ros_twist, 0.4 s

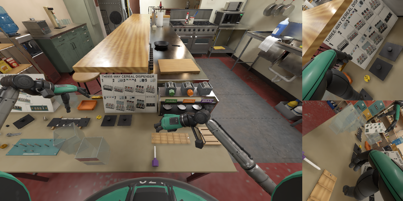R 355 -69 953, 24 17 -96, 0 98 18, 45, tips 15 17 125, 24 77 125, 6 77 126, -10 40 66, -22 39 59. L 454 385 1065, 1 1 -100, -90 43 0, 96, tips 15 12 123, 21 -106 124, 4 -106 125, -13 -107 122, -28 -104 102. Base. Head 0 45. Camera 87 0 1457, 70 0 -71, 0 -100 0

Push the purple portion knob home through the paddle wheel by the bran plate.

right_twist: {linear: {x: -0.200, y: 0.065, z: -0.103}, angular: {x: 0.25, y: -0.02, z: -0.01}}
right_gripper: {position: 0.045}
right_thumb: {thumb_x: 0.000, thumb_y: 0.000, thumb_z: 0.000}
right_index: {index_x: 0.000, index_y: 0.000, index_z: 0.000}
right_middle: {middle_x: 0.000, middle_y: 0.000, middle_z: 0.000}
right_ring: {ring_x: 0.000, ring_y: 0.000, ring_z: 0.000}
right_little: {little_x: 0.000, little_y: 0.000, little_z: 0.000}
left_twist: {linear: {x: 0.000, y: 0.000, z: 0.000}, angular: {x: 0.00, y: 0.00, z: 0.00}}
left_gripper: {position: 0.096}
left_thumb: {thumb_x: 0.000, thumb_y: 0.000, thumb_z: 0.000}
left_index: {index_x: 0.000, index_y: 0.000, index_z: 0.000}
left_middle: {middle_x: 0.000, middle_y: 0.000, middle_z: 0.000}
left_ring: {ring_x: 0.000, ring_y: 0.000, ring_z: 0.000}
left_little: {little_x: 0.000, little_y: 0.000, little_z: 0.000}
cmd_vel: {linear: {x: 0.000, y: 0.000}, angular: {z: 0.000}}
head: {pan: 0.00, tilt: 0.00}
